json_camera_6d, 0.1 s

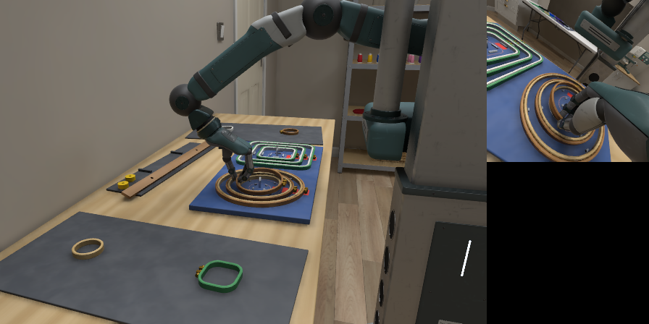R -12 36 954, 6 88 48, 96 7 -26, 1, tips 15 37 125, 22 54 125, 5 53 125. Base. Camera 400, 0 -94 -34
{"arm": {"position": [-0.012, 0.036, 0.954], "rotation": [0.260, -0.473, 0.842, 0.964, 0.074, -0.256], "gripper": 0.001, "thumb": [0.015, 0.037, 0.125], "index": [0.022, 0.054, 0.125], "middle": [0.005, 0.053, 0.125]}, "base": [0.000, 0.000, 0.000]}

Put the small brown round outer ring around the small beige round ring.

{"arm": {"position": [-0.012, 0.038, 0.955], "rotation": [0.260, -0.473, 0.842, 0.964, 0.074, -0.256], "gripper": 0.008, "thumb": [0.015, 0.033, 0.125], "index": [0.022, 0.058, 0.125], "middle": [0.005, 0.058, 0.126]}, "base": [0.000, 0.000, 0.000]}
